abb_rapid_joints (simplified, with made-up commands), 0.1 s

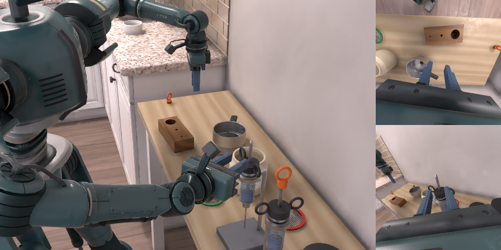R joints 90 41 -116 99 -130 -21 -147, 522 -7 281, 33 93 -15, 94 -34 0, 30. L joints 97 107 -102 121 -94 86 38, 277 476 210, 1 0 -100, -41 91 -1, 30. Torso joints 456. Base. Camera 687 -806 847, -28 82 -51, 95 32 0
T_ROB_R: MoveAbsJ [89.9,41.4,-115.7,98.7,-130.4,-20.6,-147.5], v10, fine, tool0;
T_ROB_R: g_MoveTo 30.0;
T_ROB_L: MoveAbsJ [96.5,106.7,-101.5,120.6,-94.2,86.1,38.5], v10, fine, tool0;
T_ROB_L: g_MoveTo 29.6;
Set_torso [455.7];
Set_base [0.0,0.0,0.0];

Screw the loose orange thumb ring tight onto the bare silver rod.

T_ROB_R: MoveAbsJ [89.8,41.4,-115.8,98.7,-130.4,-20.6,-147.5], v20, fine, tool0;
T_ROB_L: MoveAbsJ [94.9,113.7,-102.0,117.4,-95.6,84.0,39.4], v400, fine, tool0;
Set_base [-0.3,0.1,0.0];
